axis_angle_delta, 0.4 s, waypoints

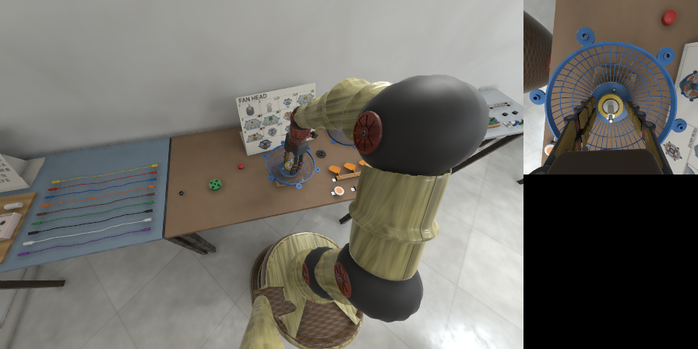R 484 -24 107, 0 1 -100, 95 31 1, 61. Base. Camera 43 181 789, 51 -8 -86, -15 -99 0

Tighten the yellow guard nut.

position: 0.0 0.1 0.1; rotation: -0.29 0.48 -0.83 0.2; gripper: 2.1
